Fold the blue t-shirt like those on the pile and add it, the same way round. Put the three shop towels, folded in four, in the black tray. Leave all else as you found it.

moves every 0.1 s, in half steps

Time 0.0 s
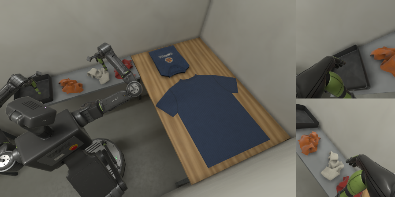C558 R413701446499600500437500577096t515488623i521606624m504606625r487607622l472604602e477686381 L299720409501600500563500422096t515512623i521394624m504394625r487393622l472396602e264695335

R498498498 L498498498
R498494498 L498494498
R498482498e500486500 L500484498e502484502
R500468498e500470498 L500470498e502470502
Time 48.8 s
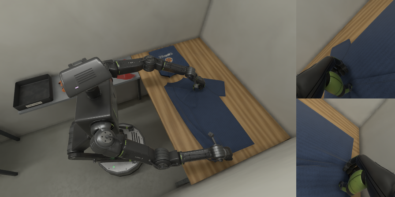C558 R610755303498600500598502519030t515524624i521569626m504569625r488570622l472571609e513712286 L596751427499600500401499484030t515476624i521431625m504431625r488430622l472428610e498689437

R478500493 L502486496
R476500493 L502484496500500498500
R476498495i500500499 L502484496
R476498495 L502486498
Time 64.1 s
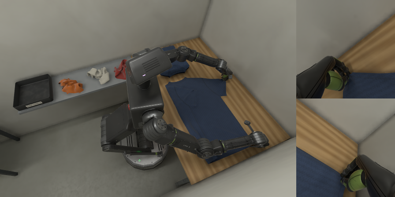C558 R670752323502600501596497526000t514535624i521548625m502547626r487547622l472549609e573716300 L655749449502600501407502464000t516452620i524443625m504445624r488448622l472447610e557686459

R492488498 L490480497502500496500
R494492498500500498500 L492486498
L494492500
R498496500
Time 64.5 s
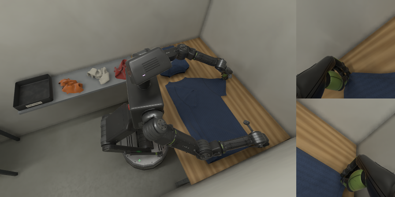C558 R670751322505600501596495526000t514535624i521548625m502547626r487547622l472549609e571717299 L653746448504600502407504464000t516452620i524443625m504445624r488448622l472447610e555685461

hold
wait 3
L498498498
hold
hold
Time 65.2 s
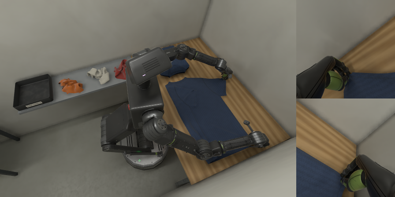C558 R670751322505600501596495526000t514535624i521548625m502547626r487547622l472549609e571717299 L654746448504600502407504464000t516452620i524443625m504445624r488448622l472447610e556685461

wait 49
R496494500500500498500 L494488500500498498500
R494492500 L488476497
R492490500502500498500 L482466495500500498500
R492488500502500498500 L478458493500500496500e487474523
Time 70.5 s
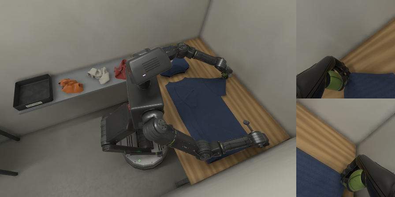C558 R669750322506600502596494526000t514535624i521548625m502547626r487547622l472549609e571718298 L652742448505600502407505464000t516452620i524443625m504445624r488448622l472447610e554683464

R492488498500500496500 L475454490502500496500
R492488498500500496500 L471452490502500496500
R492488498502500496500 L467454490
R490488497502500496500 L467456488500500496500
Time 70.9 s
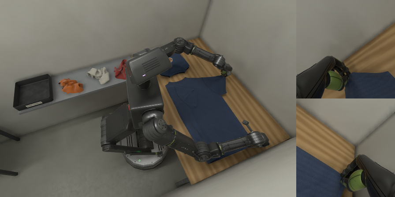C558 R668748322508600502596492526000t514535624i521548625m502547626r487547622l472549609e569719297 L647733446508600503407509464000t516452620i524443625m504445624r488448622l472447610e550677470

R490488497500500496500 L465458486
R490488499500500496500 L465460488502500496500
R492488500502500496500 L463464488
R490492497502500496500 L459466486500500498500
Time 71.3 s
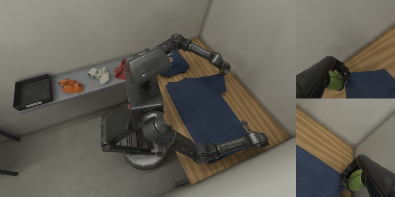C558 R666746322511599503596488526000t514535624i521548625m502547626r487547622l472549609e568721295 L639724443511599504408512464000t516452620i524443625m504445624r488449622l472447610e546674475

R490490497500500496500 L457468483500500496500e483478517
R490490497500500496500 L455470483502500496500e485482515
R490490497500500496500 L453470481502500498500e485484513
R490492497500500496500 L453472481500500498500
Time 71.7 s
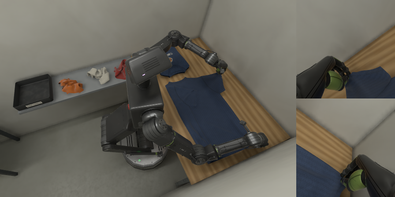C558 R665744321514599504595485526000t514535624i521548625m502547626r487547622l472549609e566723294 L630717439514599505408515464000t516452620i524443625m504445624r488449622l472447610e542670479

R490496497502500496500 L455478483500500498500
R492490498 L459478486500500496500
R492494498500500498500 L465486486502500498500
L473490490
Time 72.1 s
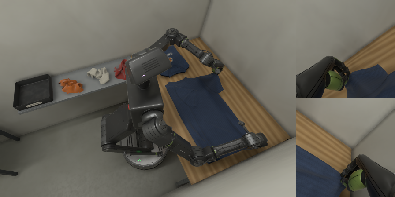C558 R663743321516599505595483526000t514535624i521548625m502547626r487547622l472549609e564725292 L621714436516598506408518464000t516452620i524443625m504445624r488449622l472447610e539668482

L484494495500500500500
L494496498
hold
R496496500
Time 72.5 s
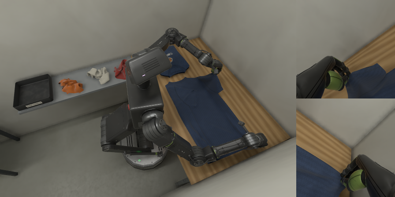C558 R663743321516599505595483526000t514535624i521548625m502547626r487547622l472549609e564725292 L620713435516598506408518464000t516452620i524443625m504445625r488449622l472447610e538668482

hold
hold
R498498500
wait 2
R500498500
hold
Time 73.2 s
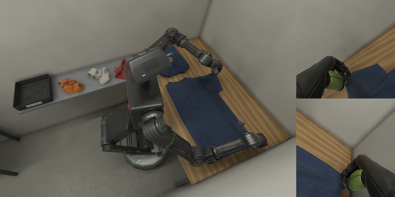C558 R663743320516599505595483526000t514535624i521548625m502547626r487547622l472549609e564725292 L620713435516598506408517464000t516452620i524443625m504445625r488449622l472447610e538668482

hold
R498498500500500498500
hold
hold
hold
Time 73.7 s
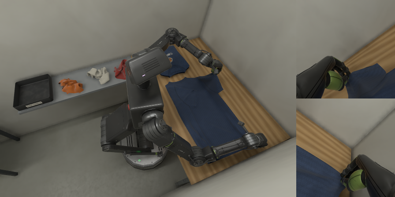C558 R663743320517598505595482526000t514535624i521548625m502547626r487547622l472549609e564725292 L620713435516598506408517464000t516452620i524443625m504445625r488449622l472447610e538668482

B494499500
B480496500
B465493500
B455491500
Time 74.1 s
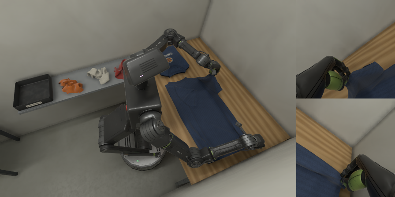C558 R657744318517599504595483526000t514535624i521549625m502547626r487547622l472549609e556725289 L613714433516599506408517464000t516452620i524443625m504445625r488448622l472447610e531668480

B453490500
B460491500
B474494500
hold
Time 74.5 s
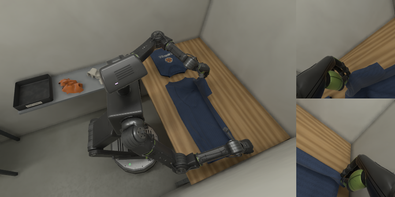C558 R639742310518598505595482526000t514535624i521549625m502547626r487547622l472549609e540725283 L595712425517598506409518464000t516452620i524443625m504445625r488449622l472447610e515668473

hold
hold
hold
hold
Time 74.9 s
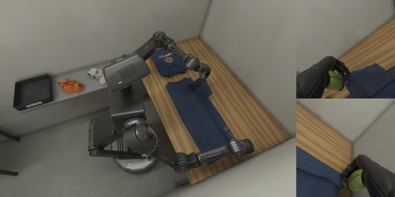C558 R641744312517599504595483526000t514535624i521549625m502547626r487547622l472549609e541725283 L598714426516599506408517464000t516452620i524443625m504445625r488449622l472447610e515668473

hold
R496496498
hold
hold
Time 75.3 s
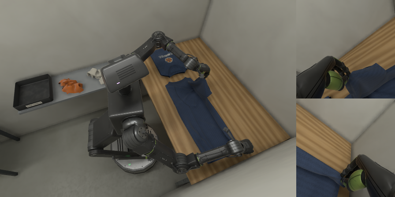C558 R640743311517598505595482526000t514535624i521549625m502547626r487547622l472549609e540725283 L596713426516598506408518464000t516452620i524443625m504445625r488449622l472447610e515668473

hold
hold
hold
hold
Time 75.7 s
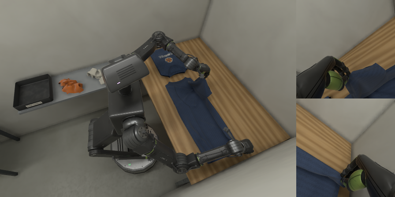C558 R640743311517598505595482526000t514535624i521549625m502547626r487547622l472549609e540725283 L596713426516598506408517464000t516452620i524443625m504445625r488449622l472447610e515668473

hold
hold
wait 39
R496498500 L490500497
R494500500500500498500 L482504495500502498500
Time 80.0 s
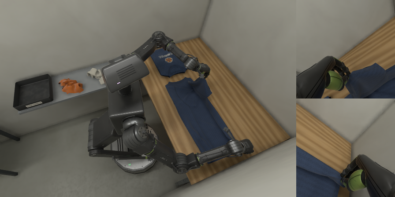C558 R640743311517598505595482526000t514535624i521549625m502547626r487547622l472549609e540725283 L596713426516598506408517464000t516451620i524443625m504444625r488449622l472447610e515668473

R494500498500502496500 L472510492500502496500
R492500498 L467514490502504496500
R492502498500502496500 L463518488502504496500
R492504498502500496500 L463520486502504496500
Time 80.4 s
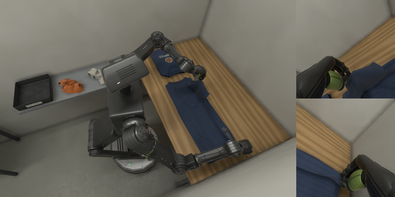C558 R639744311520598505595480525000t514535624i521549625m502547626r487547622l472549609e538727282 L589716424519598507408520466000t516451620i524443625m504444625r488449622l472447610e512670475

R492504498502500496500 L461522486502504496500
R492502500500502494500 L461522486500504496500
R492502500500502494500 L463522486500504496500
R492506500500502496500 L465524488502504496500e494508506
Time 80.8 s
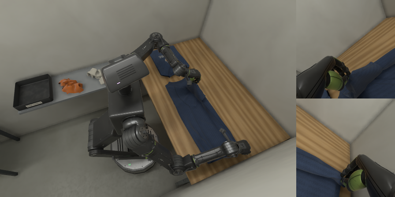C558 R638745311523597505594476524000t514535624i521549625m502547626r487547622l472549609e536729281 L582721420523597507408524469000t516451620i524443625m504444625r488449622l472447610e510673477

R492504498502502496500 L467526488502504496500
R492506498502502496500 L467526488502504496500
R492504498500500496500 L469526488500504496500
R492506500500500496500 L469528488500504496500
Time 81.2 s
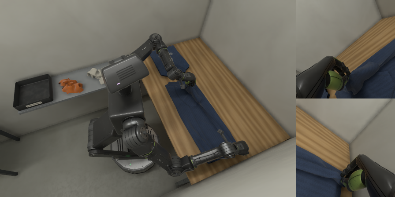C558 R637746310526596506594474522000t514535624i521549625m502547626r487547622l472549609e533732280 L576727418526596508408527472000t516451620i524443625m504444625r488449622l472447610e509676478

R494506500500500496500 L471530490
R494506498500500496500 L471530490502502498500
R494506498502500496500 L473530488502504496500
R494506498502500496500 L473532490
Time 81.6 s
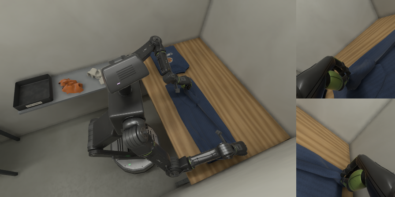C558 R636748310529596507593471522000t514535624i521549625m502547626r487547622l472549609e531734280 L569734416528596508408529475000t516451620i524443625m504444625r488449622l472447610e509681478

R494506498500500496500 L473534490500502496500e502520494
R494506498500500496500 L475536490500502496500
R494508500500500496500 L477538491500504496500
R492512500 L476540493
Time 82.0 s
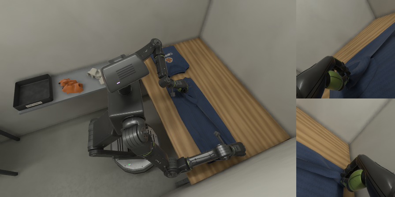C558 R635750310531595507592468522000t514535624i521549625m502547626r487547622l472549609e528735279 L564742414531595508408532476000t516451620i524443625m504444625r488449622l472447610e509686477

R494508500500500496500 L478534493502502498500
R496506498 L482530493502502496500
R496504498 L486526495
R496502500502500498500 L490520497500502498500
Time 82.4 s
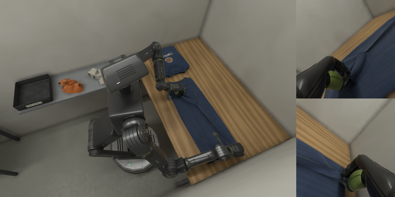C558 R634752309533594507592467522000t514535624i521549625m502547626r487547622l472549609e527736279 L561749412533594508409534478000t516451620i524443625m504444625r488449622l472447610e509692476

L492510498e502502498
R498500500
hold
hold
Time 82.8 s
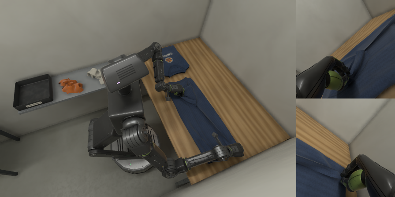C558 R634753309533594508591466522000t514535624i521549625m502547626r487547622l472549609e526736279 L560751412533594508408534479000t516451620i524443625m504444625r488449622l472447610e509692476

hold
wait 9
R498500500498500508500 L498502498498500508500
R496502500495500516500 L496504494497498516500
R496500500495502518500 L495504490497498518500
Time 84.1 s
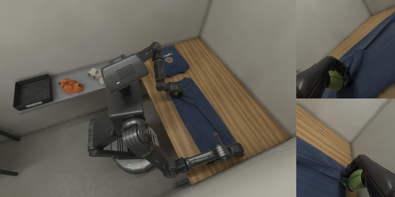C558 R634753309528596506593471522000t514535624i521549625m502547626r487547622l472549609e528735279 L560752411528596507407529478000t516451620i524443625m504444625r488449622l472447610e510691476

R496502500495502516500 L495504490495500516500
R498500500497500510500 L496500494497500510500
hold
hold
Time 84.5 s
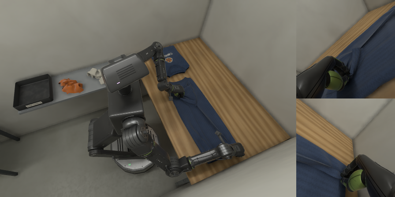C558 R633754309520598504595479522000t514535624i521549625m502547626r487547622l472549609e531733280 L559752410520598505405521477000t516451620i524443625m504444625r488449622l472447610e511691475

hold
hold
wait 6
R496498500500500506500t505534484i497480490m503491494r500501500 L496498500498500504500t503480489i496517493
R496498498497500510500t504524490i499490495m502498497r499507501l499505501 L494498498498500508500t502490495i497510496m500503498r499495500l500495500
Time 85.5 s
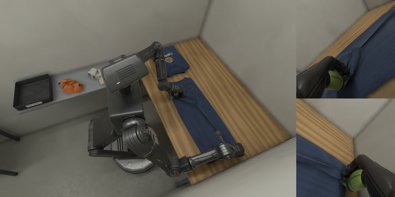C558 R633754309519598504596481522000t514535624i521549625m502547626r487547622l472549609e531733280 L558752410519598505405520477000t516451620i524443625m504444625r488449622l472447610e511691475

R496496498497500510500t502504498i500508500m501511500r499517502l499514501 L494498498497500510500t500510502i498497499m500494500r500493499l500490500
R494496498497500510500t501491501i500516501m501518500r500517501l500521500 L496498498495500512500t499522504i499489500m500488500r500489500l499486500
R494496498497500510500t500487501i499517501m501517500r501510499l501515499 L496498498495500512500t500524504i498489500m500488500r500487500l500490500
R494498500499500512500i499514499m501511500r501507498 L494498498497502510500m500493501l501492500
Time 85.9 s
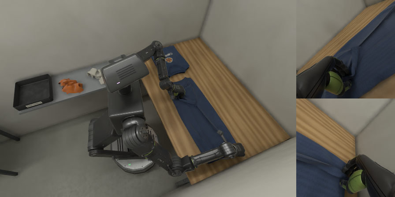C558 R632754308510599502597490523024t515527624i521566626m504566625r487564622l472570609e534730280 L557753409510599502403510477026t515473624i522433625m504432625r487434622l472432610e511689476

R494496500499500512500t500495500i499506499 L494498498497502510500t500505501i499498500e504484500
R496496500497500510500t500499500i500501500m500501500 L494498498497500512500
R496498498497500510500 L494496498497500512500
R492498498497500510500i500499500 L494496498497500510500
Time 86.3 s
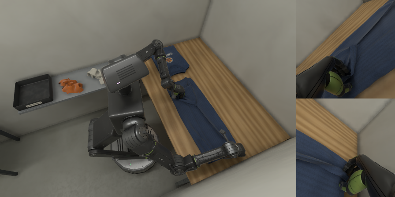C558 R631754308502600501597498523029t515525624i521569626m504569625r488568621l472570609e537728281 L556752409502600500403502477029t515475625i521432625m504431626r487431622l473429610e511686476

R482496495498500508500 L484498493498500508500
R475496490500500506500 L475500488500500508500
R471498488500500504500 L471500488500500508500
R471498490500500504500 L473498488498500508500
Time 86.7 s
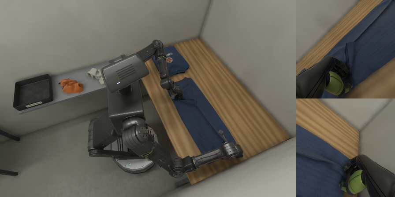C558 R626754306498600500597502523029t515525624i521568625m504569625r488568621l472570609e535729279 L551753406496600499403496477029t515475625i521432625m504431626r487431622l473429610e512687475

R476498493498500506500 L479498491498500508500
R480498495 L484498493498500506500
R486496497 L488496495500500504500
R488490497500500502500 L492492498
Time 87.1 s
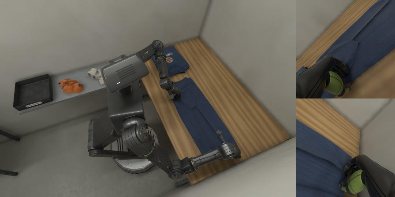C558 R622754305495600499597505523029t515525624i521568625m504569625r488568621l472570609e533730277 L548752405492600498403492477029t515475625i521432625m504431626r487431622l473429610e512687475

R488484499 L494486498
R490478501 L494480498
R490474503 L494474500
R492468506 L496470500
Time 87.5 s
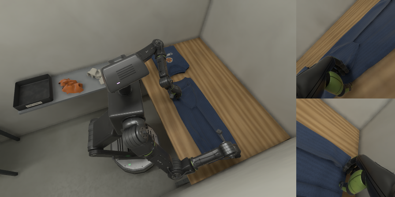C558 R620750305495600499597505523029t515525624i521568625m504569625r488568621l472570609e533729276 L547749405492600498403492477029t515475625i521432625m504431626r487431622l473429610e513685475

R492464506 L498466500
R494464506 L498466500e502476502
R496476504 L498478500
L498490500
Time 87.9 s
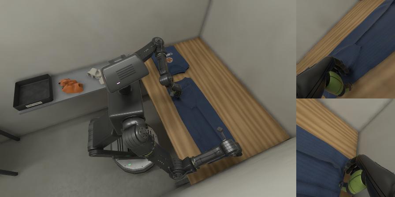C558 R619744306495600499597505523029t515525624i521568625m504569625r488568621l472570609e535727276 L547743405492600498403492477029t515475625i521432625m504431626r487431622l473429610e513681475

R498496502
hold
hold
hold
R493494512500498498500t500499500i500501500m500501500r500501500l501502500 L512494501500498498500t500501500i500499501r500499500l500499500
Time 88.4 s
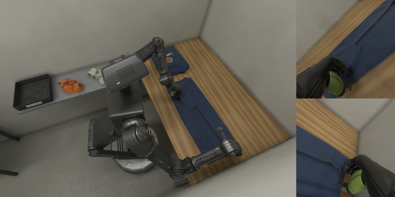C558 R619743306495600499597505523029t515525624i521568625m504569625r488568621l472570609e535727276 L547742405492600498403492477029t515475625i521432625m504431626r487431622l473429610e513681475

R489490523500494498500 L528490504
R482488535500492498500r500501500l500501500 L544486505500496496500i500499500
R479484543502492496500 L556482505502494494500
R475482551502490496500 L566480506502494494500
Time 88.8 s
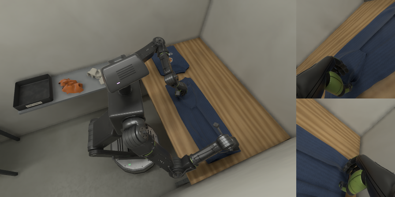C558 R616741315497600499596503528030t515524624i521569625m504570625r488570621l472572609e535729278 L558739406495600499404495474030t515476624i521431625m504431626r487431622l473428610e515680474

R473484556502488496500 L572482506502494494500e519486485
R472488560500488496500 L574486506500492492500e521486481
R472490560500488496500 L574490508502492492500
R472494562502488498500 L574494508
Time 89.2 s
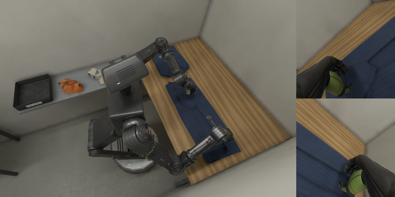C558 R610739328500600500593500537030t515524624i521569625m504570625r488570621l472572609e535731282 L575737407499600500405499469030t515476625i521430625m504431626r487431622l473428610e519678470

R472496562500486500500 L576496509
R472500564500484500500 L576498507
R472498564500484500500 L576498507500502498500
R472498566500486500500 L576500509e522496475
